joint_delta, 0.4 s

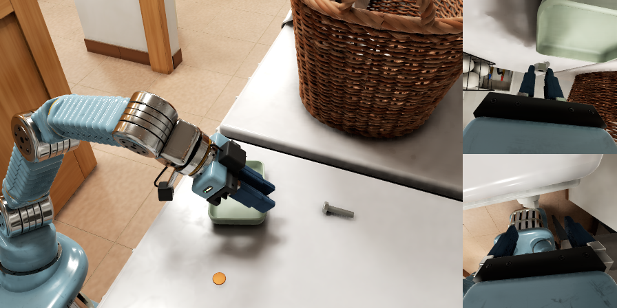R joints -78 13 -70 84 -8 94 8, 425 -203 863, 0 0 -100, 0 -100 0, 94. L joints -24 27 -7 47 -42 68 30, 677 236 987, 72 24 -65, -31 95 1, 22. Torso joints 250. Camera 786 -151 1489, -28 65 -71, 92 38 -1

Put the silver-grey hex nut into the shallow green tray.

R501501500500501499499500 L481393490655477470538491
